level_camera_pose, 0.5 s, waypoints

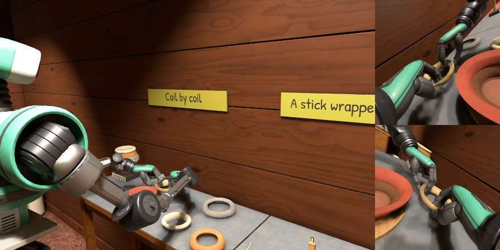R -92 538 1160, -24 89 38, -18 -42 89, 9, tips 16 35 123, 24 59 124, 6 60 125, -10 42 56, -22 41 51. L -170 538 1210, 44 89 -8, -89 42 -17, 9, tips 16 -34 124, 24 -59 125, 7 -58 125, -10 -40 59, -21 -40 54. Base. Camera 584, -1 20 98, 100 4 0
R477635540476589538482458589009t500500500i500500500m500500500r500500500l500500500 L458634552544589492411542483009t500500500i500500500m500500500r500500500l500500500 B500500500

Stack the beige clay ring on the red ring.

R477633540476589539483457589000t503525489i498488495m500487494 L457633552544589492411543484000t502472487i497516493m498514493r499498497l500498497
